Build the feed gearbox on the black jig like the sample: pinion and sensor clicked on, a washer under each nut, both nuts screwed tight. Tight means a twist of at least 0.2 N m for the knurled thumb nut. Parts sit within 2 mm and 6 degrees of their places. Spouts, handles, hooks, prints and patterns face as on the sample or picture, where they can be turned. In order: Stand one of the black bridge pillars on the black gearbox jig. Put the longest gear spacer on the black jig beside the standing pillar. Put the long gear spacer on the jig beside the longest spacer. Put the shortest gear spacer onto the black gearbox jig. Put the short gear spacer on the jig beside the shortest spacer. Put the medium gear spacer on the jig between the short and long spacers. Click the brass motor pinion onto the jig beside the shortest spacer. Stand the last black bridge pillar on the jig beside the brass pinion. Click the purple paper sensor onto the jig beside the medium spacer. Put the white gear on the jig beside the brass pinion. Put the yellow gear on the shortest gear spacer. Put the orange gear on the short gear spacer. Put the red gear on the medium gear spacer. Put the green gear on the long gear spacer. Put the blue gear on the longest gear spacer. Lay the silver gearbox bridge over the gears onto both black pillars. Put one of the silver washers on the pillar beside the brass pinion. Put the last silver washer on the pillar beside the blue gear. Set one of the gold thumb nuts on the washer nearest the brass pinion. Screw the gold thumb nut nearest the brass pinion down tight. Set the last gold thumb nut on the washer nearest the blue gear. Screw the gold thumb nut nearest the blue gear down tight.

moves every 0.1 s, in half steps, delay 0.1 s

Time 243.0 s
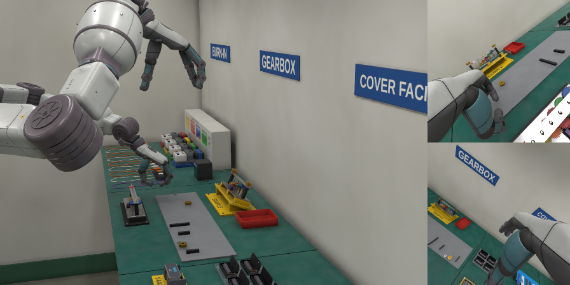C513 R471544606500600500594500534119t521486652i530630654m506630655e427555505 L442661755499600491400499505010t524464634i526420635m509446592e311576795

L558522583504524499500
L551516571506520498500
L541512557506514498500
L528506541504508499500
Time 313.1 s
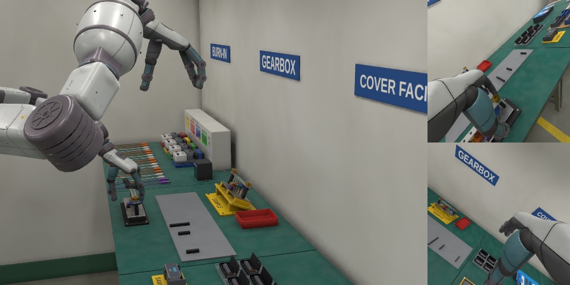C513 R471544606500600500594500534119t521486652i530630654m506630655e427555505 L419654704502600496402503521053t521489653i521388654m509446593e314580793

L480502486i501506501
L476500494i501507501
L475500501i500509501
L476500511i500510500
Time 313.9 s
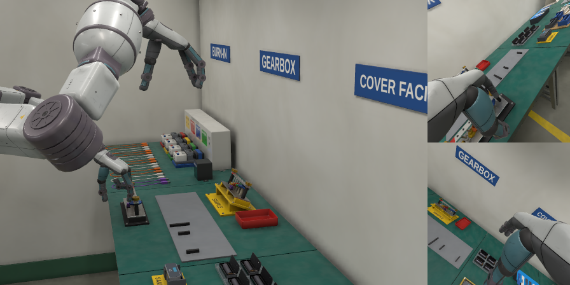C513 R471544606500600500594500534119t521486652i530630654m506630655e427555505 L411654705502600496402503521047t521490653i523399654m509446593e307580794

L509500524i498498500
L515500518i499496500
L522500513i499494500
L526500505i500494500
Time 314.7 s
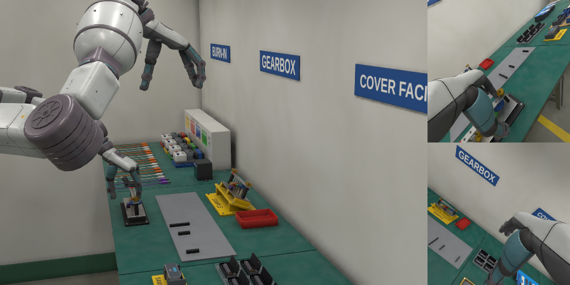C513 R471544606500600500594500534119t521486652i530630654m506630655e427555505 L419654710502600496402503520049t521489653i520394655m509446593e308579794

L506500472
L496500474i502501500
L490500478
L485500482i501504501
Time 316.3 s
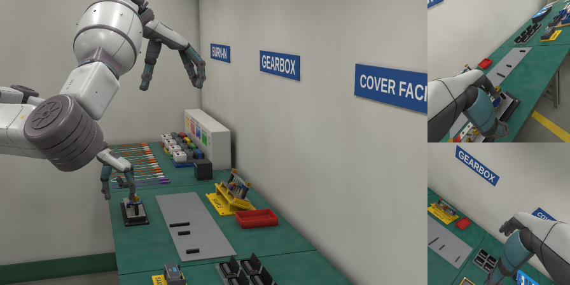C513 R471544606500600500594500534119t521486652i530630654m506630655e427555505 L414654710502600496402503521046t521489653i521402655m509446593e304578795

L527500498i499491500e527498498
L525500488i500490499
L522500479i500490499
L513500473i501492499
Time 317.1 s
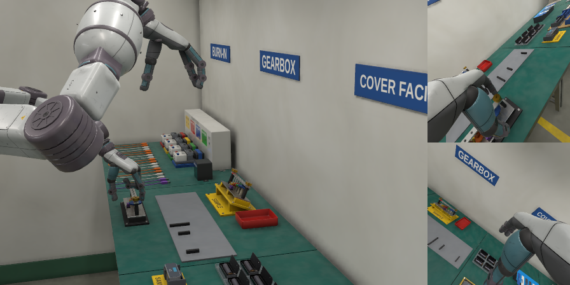C513 R471544606500600500594500534119t521486652i530630654m506630655e427555505 L420654705502600496402503521052t521489653i521388654m509446593e313580794

Li501505501
Li501506500
L498500494i500507500
L495500491i500507500
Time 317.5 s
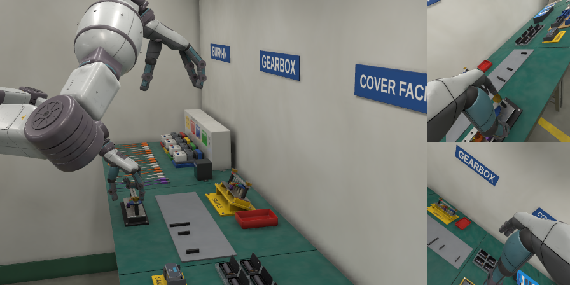C513 R471544606500600500594500534119t521486652i530630654m506630655e427555505 L420654705502600496402503521051t521489653i522390654m509446593e313580794

L493500488i501508501
L491500488
L489500489i501509501
L488500492i501509500
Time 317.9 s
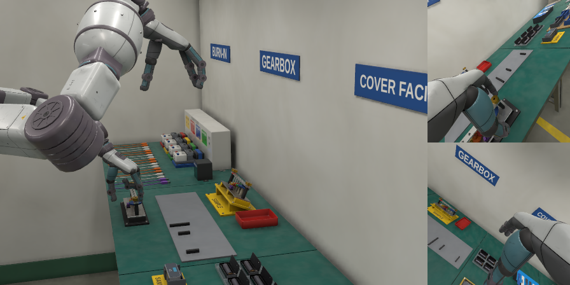C513 R471544606500600500594500534119t521486652i530630654m506630655e427555505 L419654703502600496402503521051t521489653i522391655m509446593e314581793

L487500494i500510500
L486500497
L487500499i500509500
L485500501
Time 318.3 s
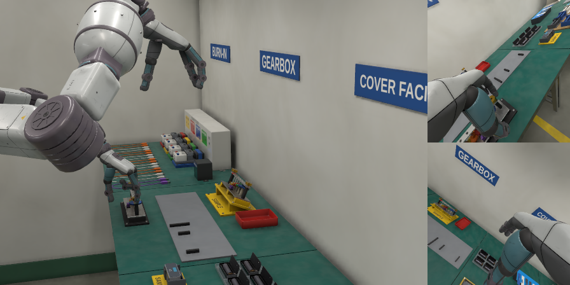C513 R471544606500600500594500534119t521486652i530630654m506630655e427555505 L417654701502600496402503521050t521490653i522394655m509446593e313581793

L486500503
L487500505i499505500
L490500506i498502500
L490500508i498500500
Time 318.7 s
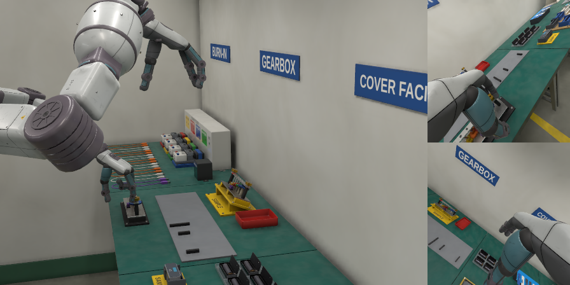C513 R471544606500600500594500534119t521486652i530630654m506630655e427555505 L414654702502600496402503521046t521489653i523401655m509446593e311581794

L490500508i498497500
L491500510i498497499
L494500511i498497499
L495500515i498496499
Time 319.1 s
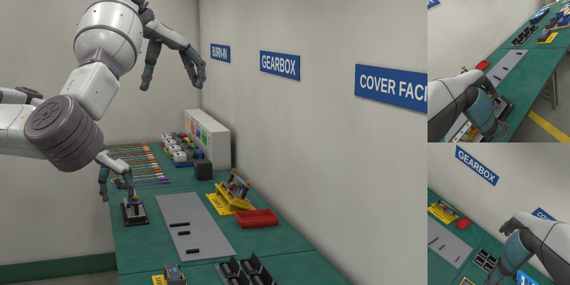C513 R471544606500600500594500534119t521486652i530630654m506630655e427555505 L412654703502600496402503521047t521489653i522399654m509446593e308580794

L497500514
L499500513i498495500
L501498515i499495500
L503498514i499494500
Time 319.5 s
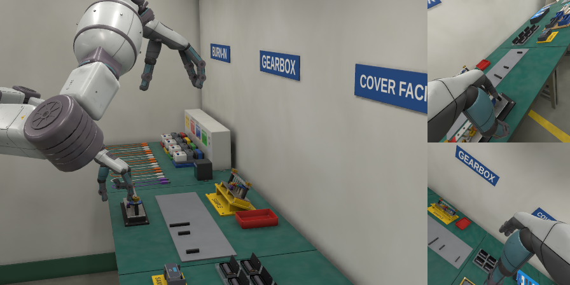C513 R471544606500600500594500534119t521486652i530630654m506630655e427555505 L411654705502600496402503521048t521489653i521397654m509446593e306579795

L505500513
L508500514i499494500
L509500514i499493500
L511500513
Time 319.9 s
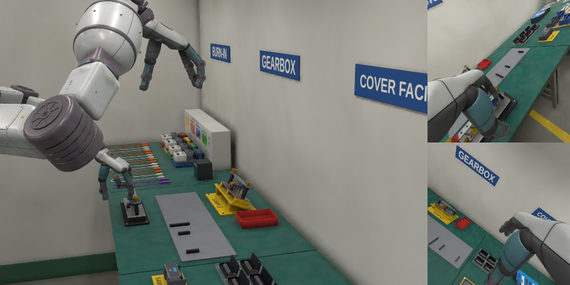C513 R471544606500600500594500534119t521486652i530630654m506630655e427555505 L412653708502600496402503521047t521489653i521398655m509446593e304579795

L512500510i498491499
L514500508
L515500505i499489499
L516500502i500489499
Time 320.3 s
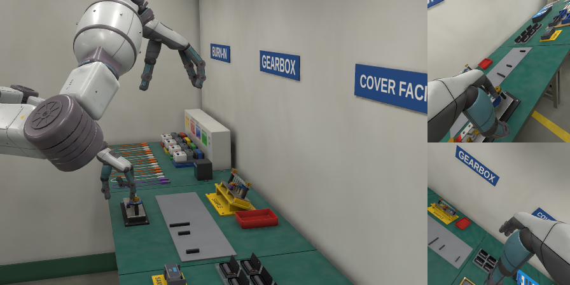C513 R471544606500600500594500534119t521486652i530630654m506630655e427555505 L413654710502600496402503521047t521489653i520398654m509446593e304578795

L515500501i500488499e515496499
L516500496i500488499
L515500494i501491500
L512500493
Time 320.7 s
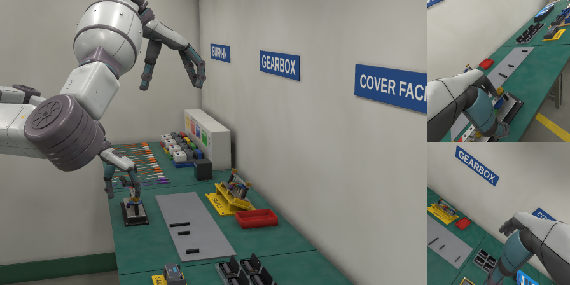C513 R471544606500600500594500534119t521486652i530630654m506630655e427555505 L416654710502600496402503520052t521489653i519389654m509446593e306578795

L510500492i502498501
L509500490i502502501
L509500490i502504501
L507500491i501506500
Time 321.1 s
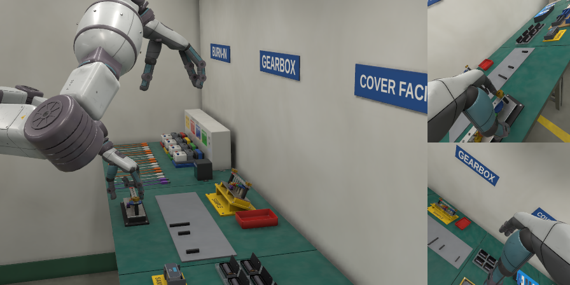C513 R471544606500600500594500534119t521486652i530630654m506630655e427555505 L419654709502600496402503521053t521489653i521386655m509446593e309579794

L506500489i501506500
L504500488i501506500
L501498487i502506500
L499498485i502506500
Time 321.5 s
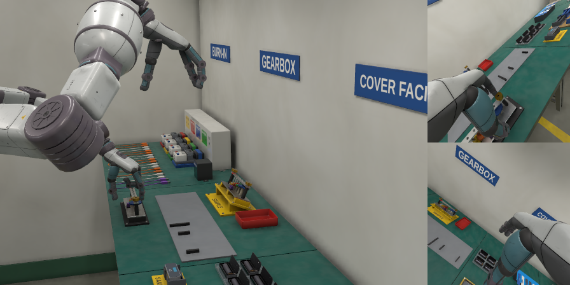C513 R471544606500600500594500534119t521486652i530630654m506630655e427555505 L420654707502600496402503520051t521490653i521390654m509446593e312580794

L497500486i502507500
L495500487
L494498485i502508501
L492498486i501509501
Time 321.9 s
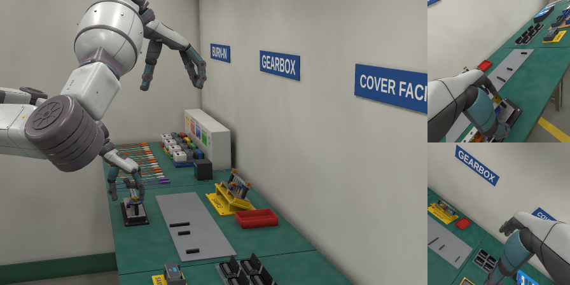C513 R471544606500600500594500534119t521486652i530630654m506630655e427555505 L420654705502600496402503520051t521490653i522391654m509446593e313581794

L489500489
L488500492i500509500
L486500492
L485500495i500509500
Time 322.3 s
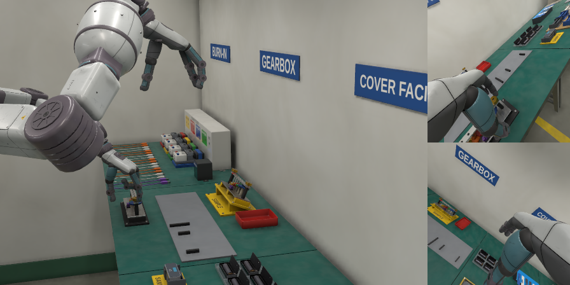C513 R471544606500600500594500534119t521486652i530630654m506630655e427555505 L419653702502600496402503521050t521490653i522393655m509446593e314581793

L487500499i500509500
L488500502
L486500503
L487500505i499504500
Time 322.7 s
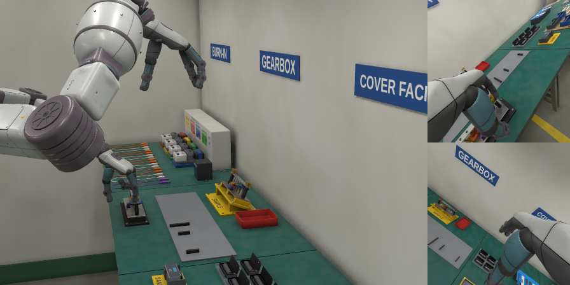C513 R471544606500600500594500534119t521486652i530630654m506630655e427555505 L416653701502600496402503521047t521490653i523398655m509446593e313581793

L488500507
L490502506i498499500
L490502506i498497500
L491500510i498497500
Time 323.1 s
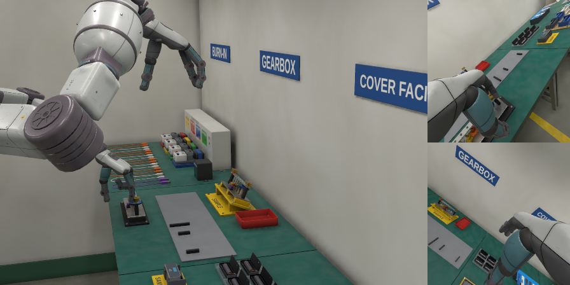C513 R471544606500600500594500534119t521486652i530630654m506630655e427555505 L414654702502600496402503521047t521489653i522399655m509446593e310581794

L492500514i498498499
L494500513i498498499
L495500515i498497499
L498500516i498496500
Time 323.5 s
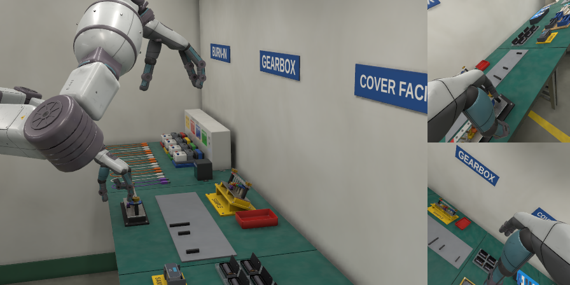C513 R471544606500600500594500534119t521486652i530630654m506630655e427555505 L412654704502600496402503522047t521489653i522398654m509446593e307580794

L501500515i498495500
L502500512e494490502
L503500514i498494500
L506500515i499494500
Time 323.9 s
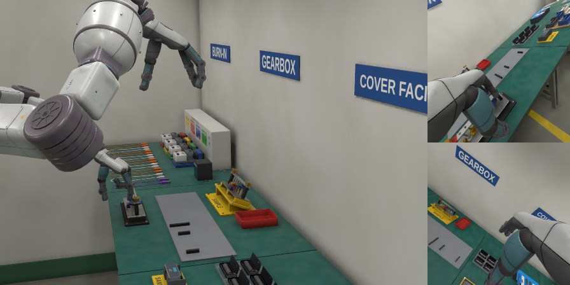C513 R471544606500600500594500534119t521486652i530630654m506630655e427555505 L411653706502600496402503521048t521489653i521397655m509446593e305579795

L507502512
L509500514i499493499
L513500512
L514500508i499491499
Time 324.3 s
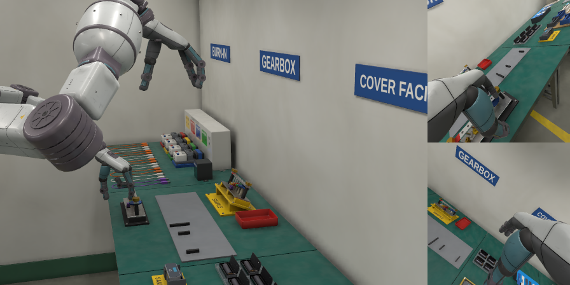C513 R471544606500600500594500534119t521486652i530630654m506630655e427555505 L412654709502600496402503521047t521489653i521398655m509446593e304578795

L515500505
L514500503i500489500
L515500501
L515500499i500489500
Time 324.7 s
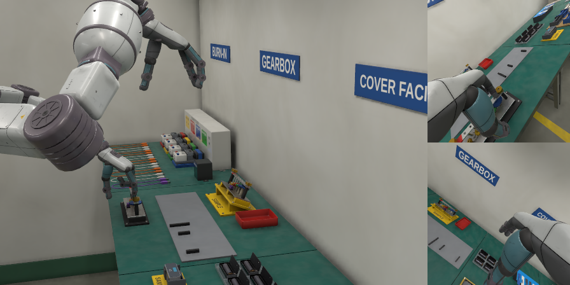C513 R471544606500600500594500534119t521486652i530630654m506630655e427555505 L414654710502600496402503520048t521489653i520396655m509446593e305578795

L515500494i501491499
L514500492i502494499
L512500491
L509498490i502500500
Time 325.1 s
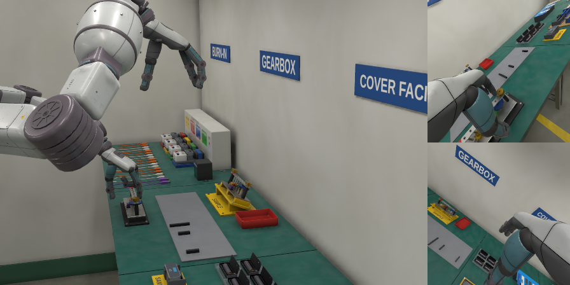C513 R471544606500600500594500534119t521486652i530630654m506630655e427555505 L418654710502600496402503520053t521489653i520387654m509446593e308579794

L509498490i502502501
L509500490i502504501
L506500489i502505501
L503500486i502505500
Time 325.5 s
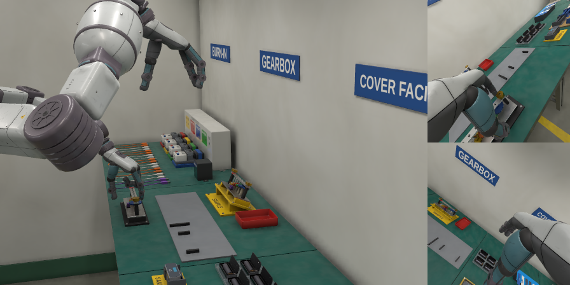C513 R471544606500600500594500534119t521486652i530630654m506630655e427555505 L419654709502600496402503520052t521489653i521389654m509446593e310579794

L503500486i502505500
L501500485i502506500
L499500485
L494500485i501506501
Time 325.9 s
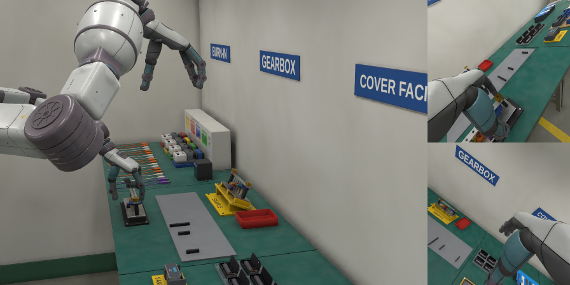C513 R471544606500600500594500534119t521486652i530630654m506630655e427555505 L420654706502600496402503520051t521490653i522391654m509446593e312580794

L494500485i501507501
L492500486i501508501
L491500486
L489500487i502509500
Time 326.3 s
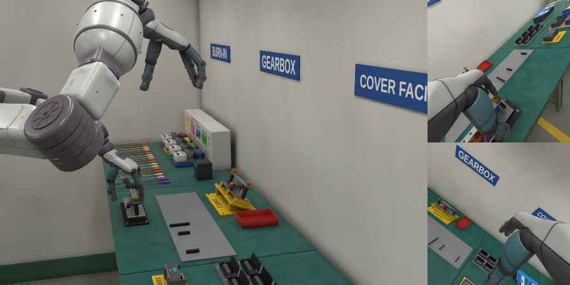C513 R471544606500600500594500534119t521486652i530630654m506630655e427555505 L420654704502600496402503520051t521490653i521390655m509446593e314581793

L487500488i502511500
L486500492i501510500
L486500497i500509500e494492502
L485500499
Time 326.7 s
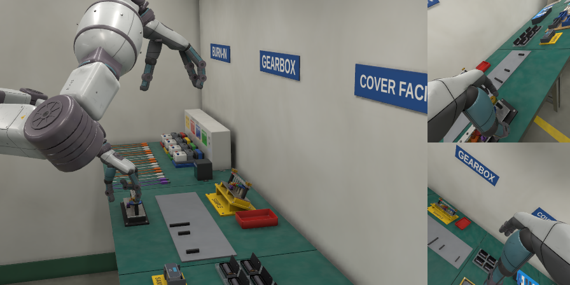C513 R471544606500600500594500534119t521486652i530630654m506630655e427555505 L418654701502600496402503521049t521490653i523395655m509446593e314582793

L487500501i499506500
L486502503i498505500
L487500505i498503500
L490500506i498499500
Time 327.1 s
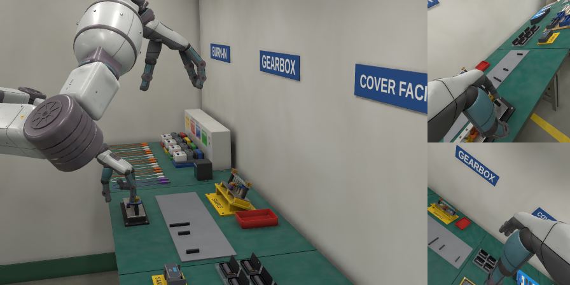C513 R471544606500600500594500534119t521486652i530630654m506630655e427555505 L415654702502600496402503521046t521489653i522401655m509446593e312581794

L491500505i498497500
L492500507i498496500
L494500511i499496500
L494500513i499496500
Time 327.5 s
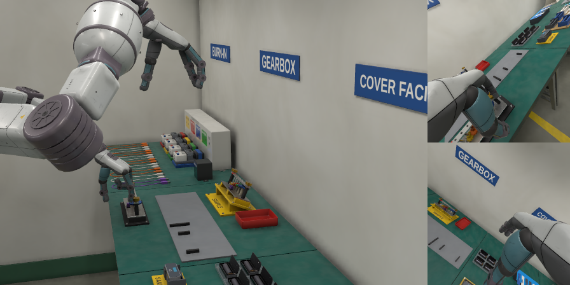C513 R471544606500600500594500534119t521486652i530630654m506630655e427555505 L413654702502600496402503521047t521489653i522398655m509446593e309580794

L495500515i498497499
L496500517i497498499
L499500520
L502500521i496499499
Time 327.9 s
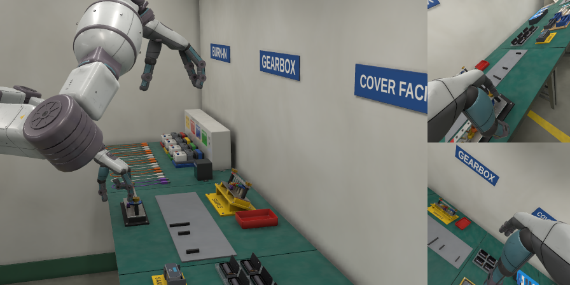C513 R471544606500600500594500534119t521486652i530630654m506630655e427555505 L411654704502600495403503523049t521489653i524395655m509446593e306579794

L504500522i495499499
L506500517
L508500514i498496500
L509500512i498495500
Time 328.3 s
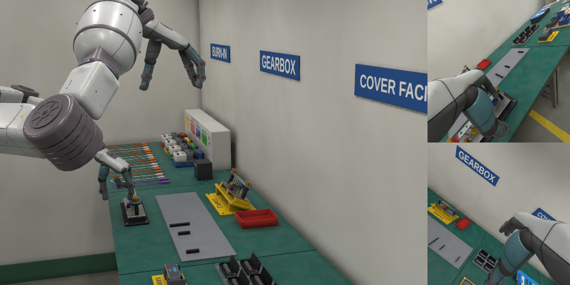C513 R471544606500600500594500534119t521486652i530630654m506630655e427555505 L412654707502600496402503521047t521489653i520398654m509446593e304578795

L510500509i498494500
L511500506i499493500
L514500508i499492500
L516500507i499490500
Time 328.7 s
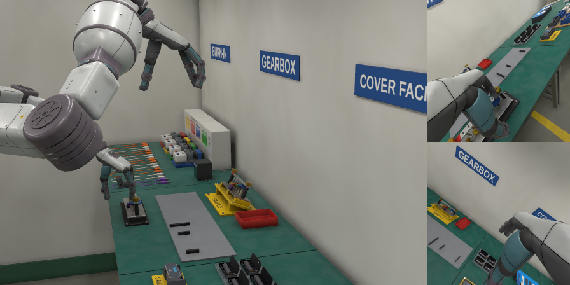C513 R471544606500600500594500534119t521486652i530630654m506630655e427555505 L413654709502600496402503521046t521489653i521400655m509446593e304578795

L517500504i499488499
L518500502i498486499
L520500501i498483499
L518500497i499484499
